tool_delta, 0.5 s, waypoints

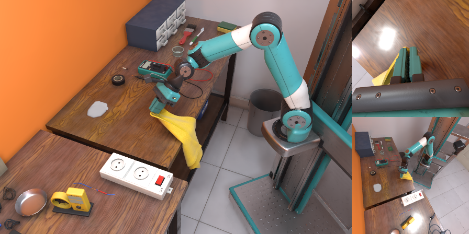R -84 788 853, -58 75 -32, -47 0 88, 4. Camera 1632, 0 70 72, 100 1 0

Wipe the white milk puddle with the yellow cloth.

R543561591499507501498
